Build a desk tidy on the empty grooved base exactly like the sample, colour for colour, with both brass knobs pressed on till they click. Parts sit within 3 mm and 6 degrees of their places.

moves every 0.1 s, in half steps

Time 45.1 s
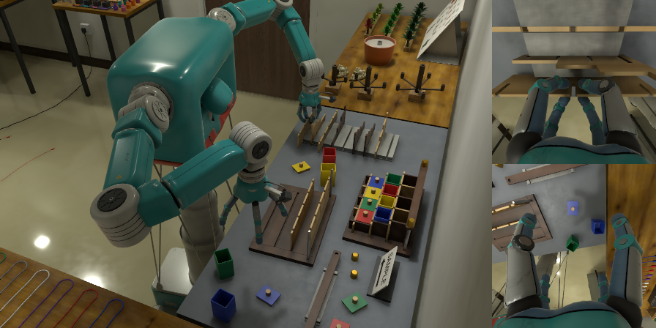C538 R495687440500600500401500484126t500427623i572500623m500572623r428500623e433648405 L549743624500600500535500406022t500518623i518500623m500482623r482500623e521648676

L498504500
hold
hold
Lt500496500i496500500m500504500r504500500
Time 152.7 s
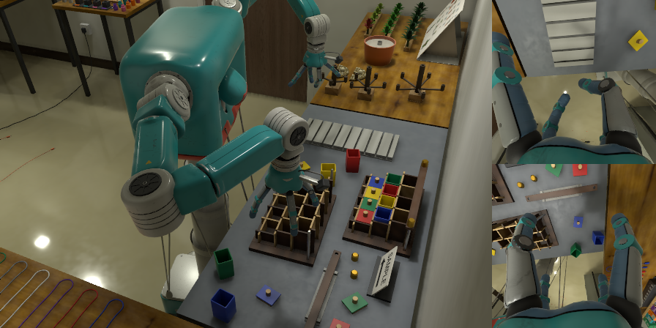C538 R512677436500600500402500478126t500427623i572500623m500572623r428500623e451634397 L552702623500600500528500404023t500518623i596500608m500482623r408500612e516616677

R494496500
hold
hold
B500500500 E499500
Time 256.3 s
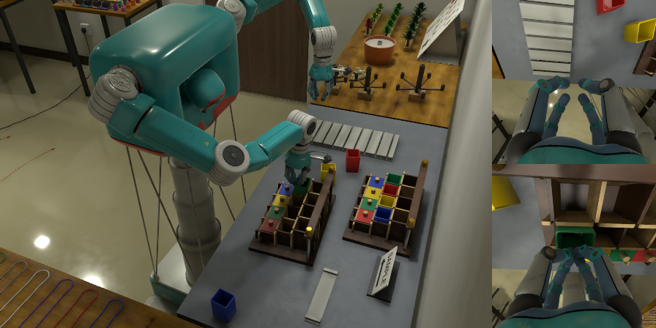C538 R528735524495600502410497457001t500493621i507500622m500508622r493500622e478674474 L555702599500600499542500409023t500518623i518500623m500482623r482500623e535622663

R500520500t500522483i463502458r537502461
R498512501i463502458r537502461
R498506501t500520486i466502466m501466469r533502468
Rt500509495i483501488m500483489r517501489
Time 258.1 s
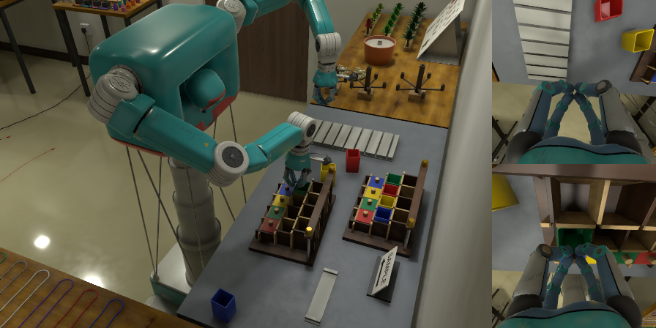C538 R528735524496600502410497457010t500488621i512500622m500512622r489500623e478675474 L559707593500600499546500411007t500511620i509500619m500491619r491500619e539626659

R491458489t500500501i502500501m500501500r497500500 L542554440500486500500t500501501i500500501m500500501r500500501
R484454479t500499502 L548562431500486500500t500494497i491500495m500509495r509500495
R471458459t500498502i502500501m500502501 L551564427501484497500t500506503i509500504m500492504r491500504e542556418
R456464438t500494501i505500500m500505500r494500500 L549562428501484497500i508500504r492500504
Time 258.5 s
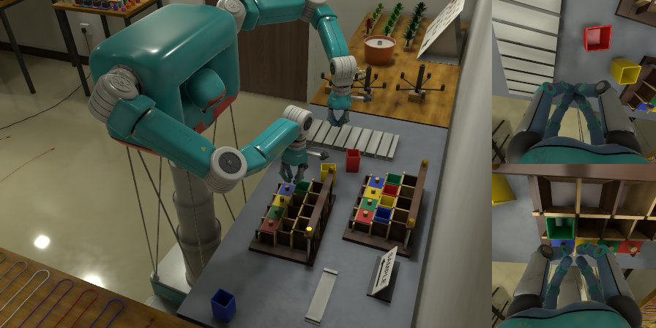C538 R523726517496600502410497457013t500487623i513500623m500513623r487500623e477674466 L570721578499600500556500417007t500511621i509500620m500490620r491500620e549638644

R442470421500500500500i505500500 L545556433499486498500t500506503
R437470410m500504500e445508407 L538548445499488498500
R435472406e443488401 L527534461499490498500
R433472407500500500500e442470402 L515518476
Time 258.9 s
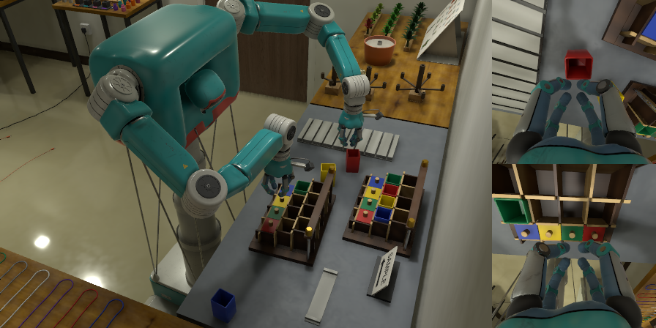C538 R510720497497600501410498457022t500482623i518500623m500518623r482500623e466673445 L577731567499600500563500422017t500515623i515500623m500485623r485500623e553648630

R433472407 L505508490500498500500
R434472409
R436472408498500501500
R436472408
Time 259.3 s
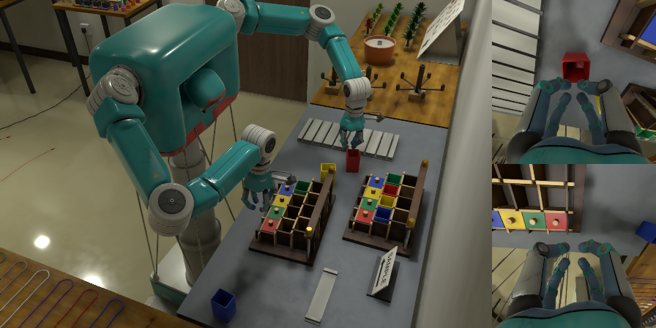C538 R496714477498600501410498457022t500482623i518500623m500518623r482500623e450667427 L578732566499600500563500423017t500515623i515500623m500485623r485500623e553649628

R435472406499500498500 L500496500
R433472407
R433472407 L498496501
R435472406
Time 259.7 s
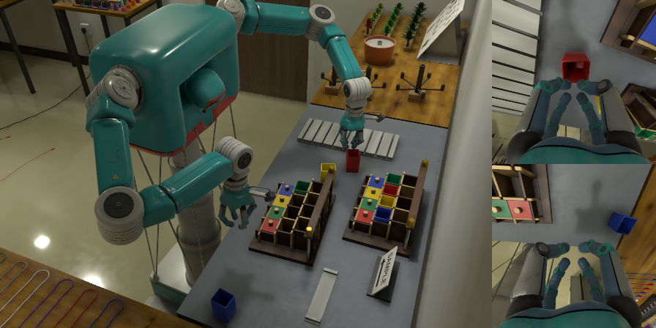C538 R484709459499600500410499457022t500482623i518500623m500518623r482500623e428657414 L578732566499600500563500423017t500515623i515500623m500485623r485500623e553649628

R435472406500500500500
R434472409e389446483
R440474417
R445478426500500500500
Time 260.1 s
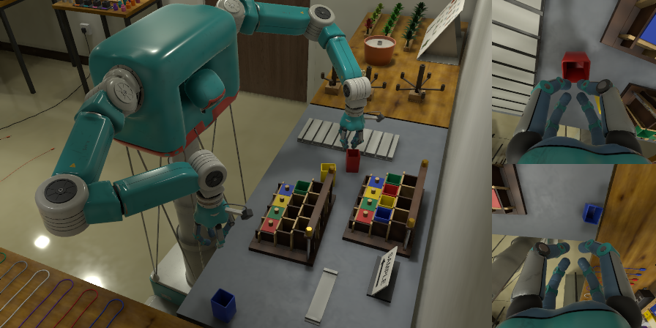C538 R469703437500600500410500456022t500482623i518500623m500518623r482500623e405645410 L578732566499600500563500423017t500515623i515500623m500485623r485500623e553649628

R463482446
R476488466
R488494484
hold
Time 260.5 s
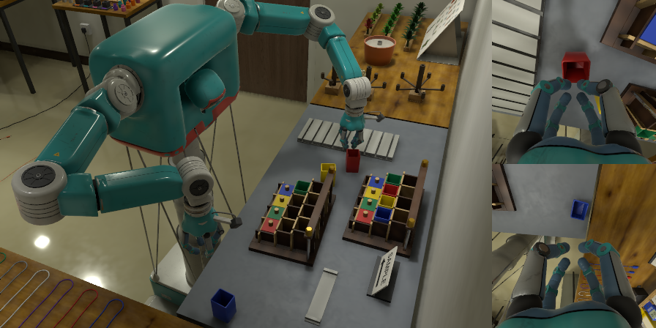C538 R465702431500600500410500456022t500482623i518500623m500518623r482500623e396637410 L578732566499600500563500423017t500515623i515500623m500485623r485500623e553649628

hold
hold
L497504499
L493514497499498498500
L492526495
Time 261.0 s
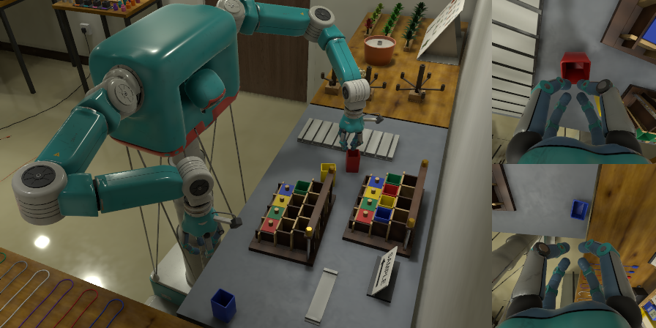C538 R465702431500600500410500456022t500482623i518500623m500518623r482500623e396637410 L577733566500600500564500423017t500515623i515500623m500485623r485500623e553650628

L492532495
L493534497502498499500
L496528500
L497518499
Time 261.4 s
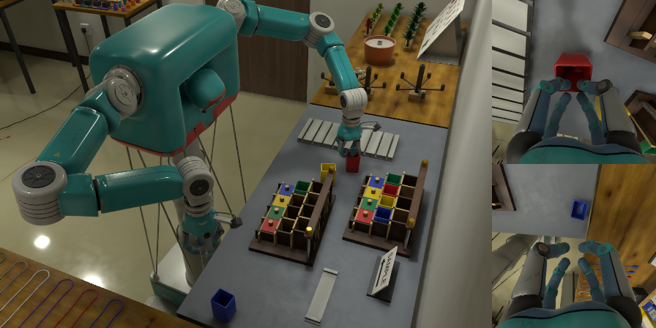C538 R465702431500600500410500456022t500482623i518500623m500518623r482500623e396637410 L576741565500600500565500424017t500515623i515500623m500485623r485500623e553654625

L500510500
hold
L498504501
Lt500497501i497500501m500504500r504500500
Li496500501r505500500
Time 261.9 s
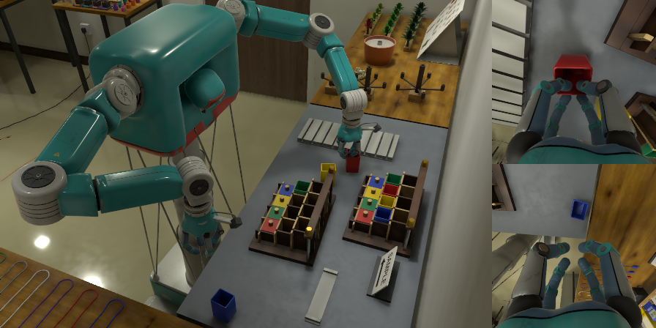C538 R465702431500600500410500456022t500482623i518500623m500518623r482500623e396637410 L577742565501600500565500424016t500514622i513500622m500485623r485500623e552655625

L497502502t500496501m500505500r505500500
Lt500495500i495500500m500505500r506500500
Lt500495500i494500500m500505500r506500500
Lt500499499i498500499m500502499r502500499
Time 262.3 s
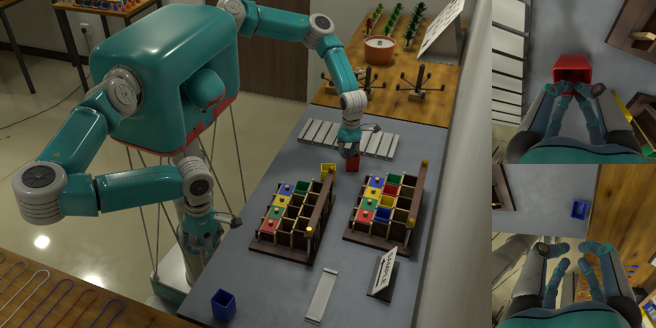C538 R465702431500600500410500456022t500482623i518500623m500518623r482500623e396637410 L576742565500600500565500424007t500509624i509500624m500489624r490500624e552655625

Lt500488492i482500488m500517489r518500488
Lt500477482i468500471m500531473r532500471
Lt500471474i461500458m500538461r539500459
Lt500472476i463500461m500536463r537500462
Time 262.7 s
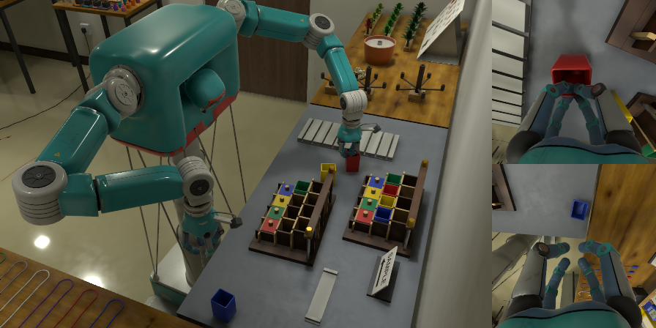C538 R465702431500600500410500456022t500482623i518500623m500518623r482500623e396637410 L576743565500600500565500424002t500507622i507500622m500492622r493500622e552655625

Lt500473477
Lt500474478
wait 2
L498490501
L498484501
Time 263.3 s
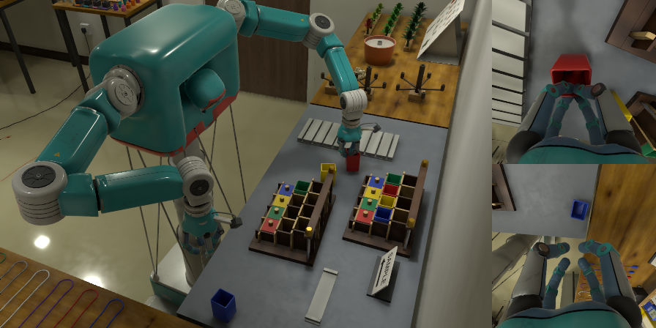C538 R465702431500600500410500456022t500482623i518500623m500518623r482500623e396637410 L576742566500600500565500424001t500506621i507500622m500492622r493500622e552655625

L498470497
L493456493500502500500
L483438485500504500500
L471424473500504500500
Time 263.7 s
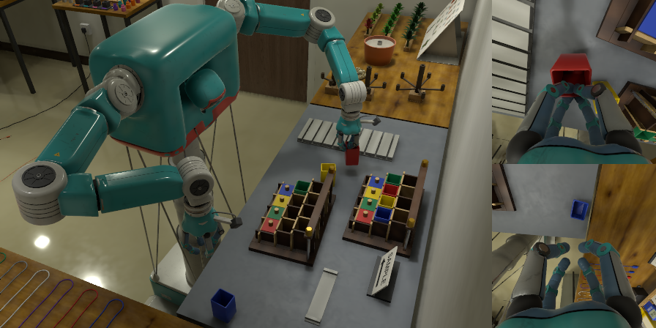C538 R465702431500600500410500456022t500482623i518500623m500518623r482500623e396637410 L574731563500600500563500422001t500506621i507500622m500492622r493500622e553650626

L459416458502506499500
L448416448502508499500
L437416438502508499500
L433424436503508501500e511468447
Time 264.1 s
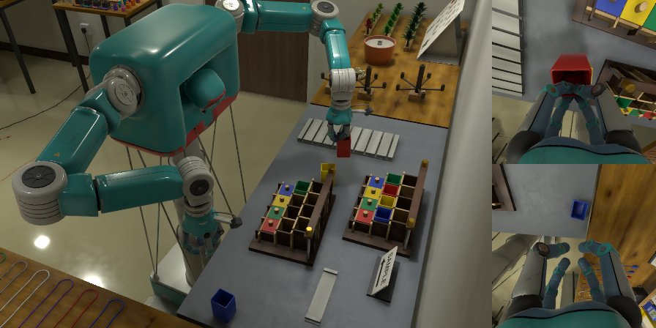C538 R465702431500600500410500456022t500482623i518500623m500518623r482500623e396637410 L562714551502600501559500419001t500506621i507500622m500492622r493500622e556643622

L430434431503510501500e510472434
L427448430503510498500
L421466425503512498500
L419482421502512499500
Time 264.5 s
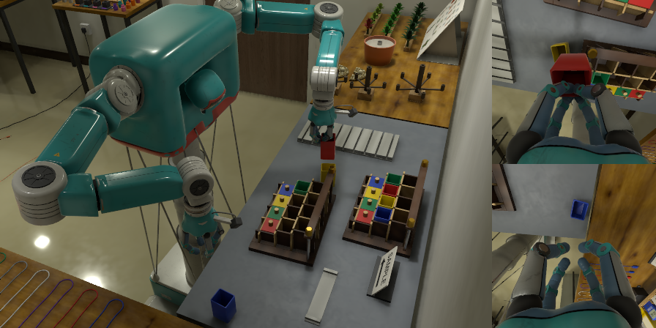C538 R465702431500600500410500456022t500482623i518500623m500518623r482500623e396637410 L548705537503600503553501415001t500506621i507500622m500492622r493500622e557638606

L417502418502512499500
L418518420502510499500
L421534425502510499500
L427542430502510499500
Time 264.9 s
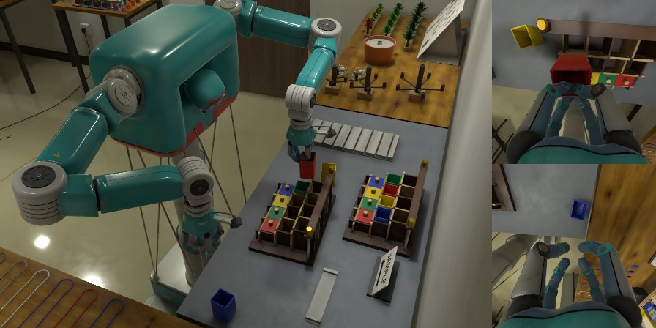C538 R465702431500600500410500456022t500482623i518500623m500518623r482500623e396637410 L530709520504600505546503411001t500506621i507500622m500492622r493500622e553643585

L440544443502508499500
L457542459500506500500
L476532477499504498500
L488518493t500474479i463500460
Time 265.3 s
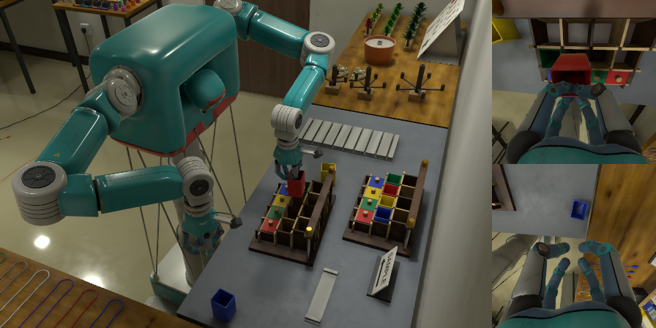C538 R465702431500600500410500456022t500482623i518500623m500518623r482500623e396637410 L521718510505600506541503409001t500506621i507500622m500492622r493500622e546649573

L496508500
hold
L500496500
L500496500
hold
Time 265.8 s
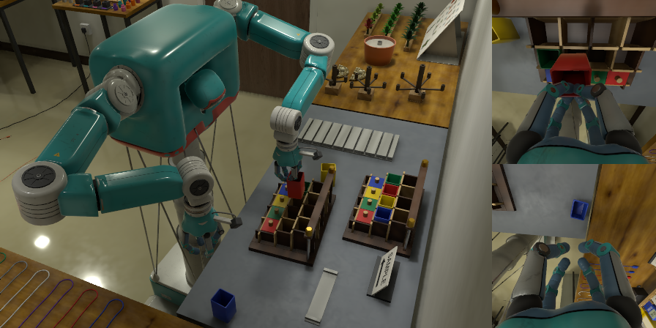C538 R465702431500600500410500456022t500482623i518500623m500518623r482500623e396637410 L521719510505600506541503409001t500506621i507500622m500492622r493500622e546650572

L500502500503502501500
L501506497506504501500
L500508496506506501500
L502508496
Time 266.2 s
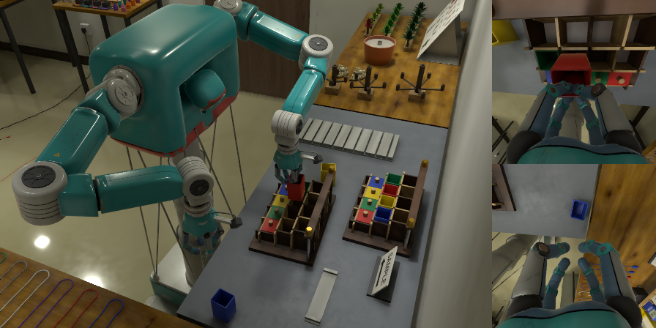C538 R465702431500600500410500456022t500482623i518500623m500518623r482500623e396637410 L521721510504600508539506408001t500506621i507500622m500492622r493500622e544650571

L503508498502502499500
L504508500
L504506500
L502506499
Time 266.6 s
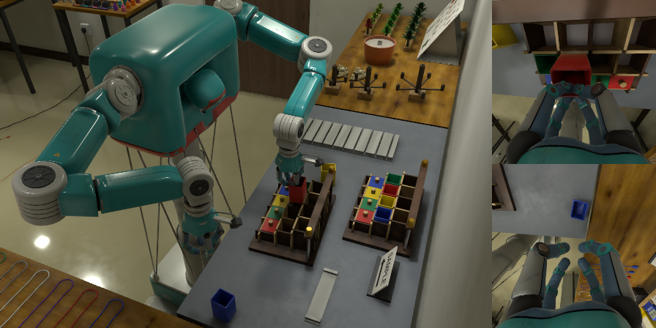C538 R465702431500600500410500456022t500482623i518500623m500518623r482500623e396637410 L522723509505599509538507408001t500506621i507500622m500492622r493500622e544652570

L502508499
L500508500
L500508500
L499506498
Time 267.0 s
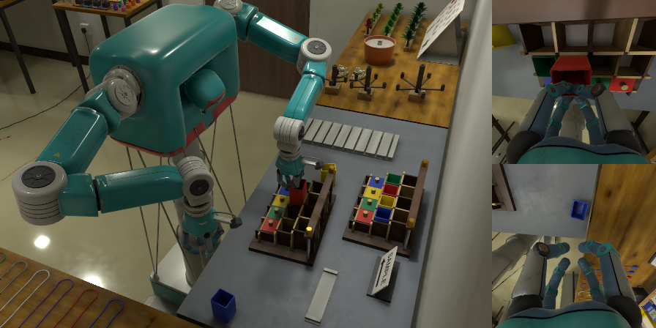C538 R465702431500600500410500456022t500482623i518500623m500518623r482500623e396637410 L522725509505599509538507408001t500506621i507500622m500492622r493500622e543653570

L497502495
L495500496t500475480i462499459r537499462
L497502499497500502500
L499504503496500505500
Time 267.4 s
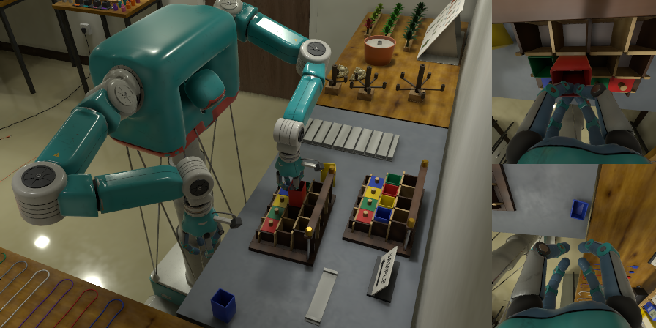C538 R465702431500600500410500456022t500482623i518500623m500518623r482500623e396637410 L522726508504600508538506408001t500506621i507500622m500492622r493500622e543654570

L502506506496500505500
L502508506493500504500
L502508506493500504500
L502504506495500503500
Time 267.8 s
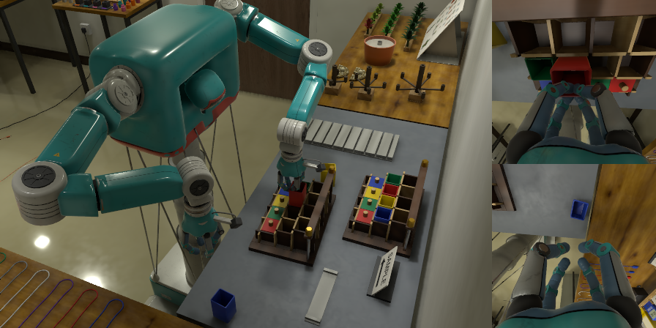C538 R465702431500600500410500456022t500482623i518500623m500518623r482500623e396637410 L523729509500600504538504407001t500506621i507500622m500492622r493500622e544655573

hold
L498498501
hold
hold
L498504501
